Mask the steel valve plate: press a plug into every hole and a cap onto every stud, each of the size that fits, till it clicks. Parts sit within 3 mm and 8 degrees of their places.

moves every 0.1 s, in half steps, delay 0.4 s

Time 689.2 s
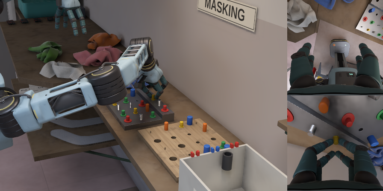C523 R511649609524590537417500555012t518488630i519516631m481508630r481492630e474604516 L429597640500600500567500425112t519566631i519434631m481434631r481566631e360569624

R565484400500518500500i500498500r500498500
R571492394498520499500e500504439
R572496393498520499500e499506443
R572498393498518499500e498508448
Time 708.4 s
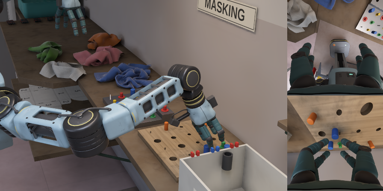C523 R549646517542590513471500596028t519478631i519522631m481522631r481478631e464616468 L430597640500600500567500426112t519566631i519434631m481434631r481566631e360569624

R497530500t500506500i500495500m500495500r500505500
R497526500t500505500i500495500m500495500r500505500
R497518500t500504499i500495499m500495499r500505499
Rt500513494i500481492m500481492r500519492
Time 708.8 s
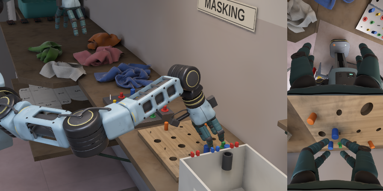C523 R549647517542590513471500596021t519482631i519519631m481519631r481481631e464616468 L430597640500600500567500425112t519566631i519434631m481434631r481566631e360569624

Rt500521489i500469483m500471484r500529484
hold
Rt500518492i500471485m500482490r500518490
Rt500516493i500472486m500484491r500516491
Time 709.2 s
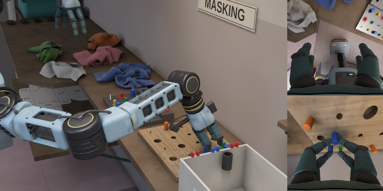C523 R549651517542590513471500596015t519485631i519516631m481514631r481486631e464617468 L430597640500600500567500425112t519566631i519434631m481434631r481566631e360569624

R497496500i500473486r500515491
R496480502i500474487m500485492r500515492
R491460508500498500500t500515494m500486493r500514493
R474446530500492500500i500475488
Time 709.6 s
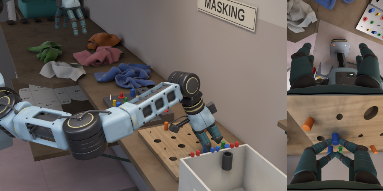C523 R549651517542590513471500596012t519487630i519515631m481505627r481495627e464617468 L430597640500600500567500425112t519566631i519434631m481434631r481566631e360569624

R453444554500484500500t500514494m500487493r500513493
R432456579498476499500t500514494i500477489m500488493r500512493
R420472592500472500500t500513495i500478490m500489494r500511494
R413486600500470500500i500479491m500490495r500510495
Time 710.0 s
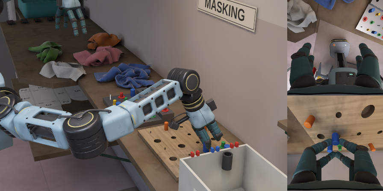C523 R548647518541590513470500595012t519487630i519515631m481506628r481495627e464616468 L430597640500600500567500425112t519566631i519434631m481434631r481566631e360569624

R411494603500470500500t500512495r500509495
R410498604500468500500i500480491m500491495e505484512
R408500603502468501500t500511496i500481492m500492496r500508496
R408500603502468501500
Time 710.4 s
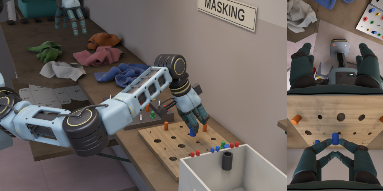C523 R538641530540590518459500591012t519487630i519515631m481506628r481495627e464615469 L429597640500600500567500425112t519566631i519434631m481434631r481566631e360569624

R408500603502468501500
R410500604502468501500t500511496
R411500603502468501500i500482492m500493496r500507496
R415504598502468501500e516470546
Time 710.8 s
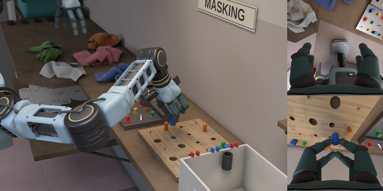C523 R521641549536590525442501581013t519487630i519515631m481506628r481494628e465612471 L430597640500600500567500425112t519566631i519434631m481434631r481566631e360569624

R422508586502472501500
R441514565502478501500
R462520541
R479516521i500480491m500491496r500508496
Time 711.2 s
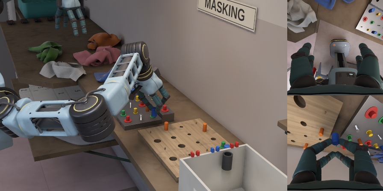C523 R507641566531590531428501570013t519486631i519515631m481506628r481494627e468608478 L430597640500600500567500425112t519566631i519434631m481434631r481566631e360569624

R489508509500496500500
hold
hold
hold
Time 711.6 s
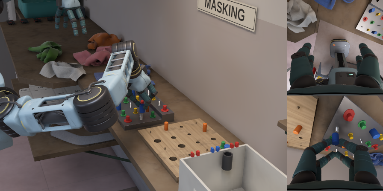C523 R500644575528590534422500563013t519486631i519515631m481506627r481494627e469606482 L430597640500600500567500425112t519566631i519434631m481434631r481566631e360569624

R498502499
R498506499i500481492m500492497
R498510499
R497512500
R497516500t500510496i500482492m500493496r500507497
